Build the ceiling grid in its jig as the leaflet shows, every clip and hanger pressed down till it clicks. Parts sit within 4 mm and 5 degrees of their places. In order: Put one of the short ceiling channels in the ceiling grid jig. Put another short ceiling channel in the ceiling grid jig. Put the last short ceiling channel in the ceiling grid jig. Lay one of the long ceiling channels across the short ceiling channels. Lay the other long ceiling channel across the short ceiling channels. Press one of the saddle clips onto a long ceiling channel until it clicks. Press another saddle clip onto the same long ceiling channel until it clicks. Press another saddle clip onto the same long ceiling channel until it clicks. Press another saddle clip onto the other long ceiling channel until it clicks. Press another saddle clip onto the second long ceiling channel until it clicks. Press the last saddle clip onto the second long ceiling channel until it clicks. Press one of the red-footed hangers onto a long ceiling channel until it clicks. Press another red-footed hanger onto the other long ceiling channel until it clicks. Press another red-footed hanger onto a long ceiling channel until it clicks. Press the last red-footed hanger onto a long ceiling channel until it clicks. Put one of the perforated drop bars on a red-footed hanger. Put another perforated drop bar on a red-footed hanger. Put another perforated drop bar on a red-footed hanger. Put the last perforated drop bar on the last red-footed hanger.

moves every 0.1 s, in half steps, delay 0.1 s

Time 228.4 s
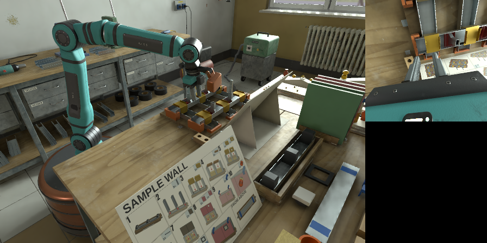C532 R515623490512599513569483570029

R510506450510550503500
R512504450510550503500
R512504450510550503500
R514504450510552503500
R514504450511552505500
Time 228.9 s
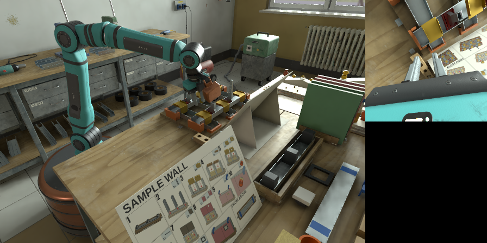C532 R518624480514598516589480541029

R516506450511552505500
R516506450513550504500
R516506452513550504500
R518504453513550504500
R518504453513550504500
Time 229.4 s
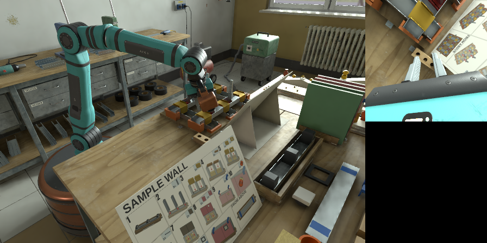C532 R521626470517597518598481507029

R520504453513550506500
R520504453513550506500
R524504453513550506500
R527506456513550506500
R529504458515550506500
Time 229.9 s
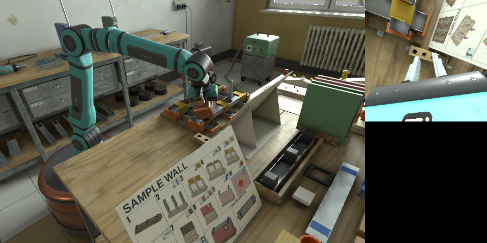C532 R526627461520596521595486472029

R529506458515550506500
R533506458515550506500
R537506455515550508500
R544510448515546508500
R551518439513542506500
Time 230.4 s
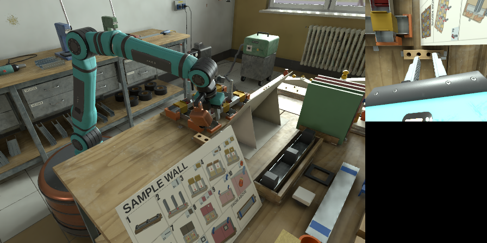C532 R533629453522595523581495441029

R547528444511532505500
R535536457506522503500
R519534475
hold
hold
